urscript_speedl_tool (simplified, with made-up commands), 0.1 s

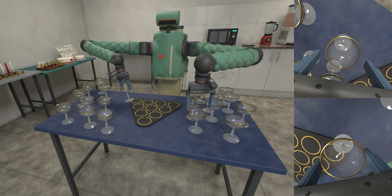R -172 390 1044, 19 98 -9, -65 19 74, 91. L 248 350 656, 0 100 0, -100 0 1, 102. Base. Camera 1220, -1 42 91, 100 3 0

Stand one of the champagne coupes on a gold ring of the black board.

right: speedl(in_tool([-0.007, -0.016, -0.041, 0.00, 0.00, 0.00]), a=5)
right: rq_move(54)
left: speedl(in_tool([0.000, 0.000, 0.000, 0.00, 0.00, 0.00]), a=5)
left: rq_move(19)
set_base([0.000, 0.000, 0.00])
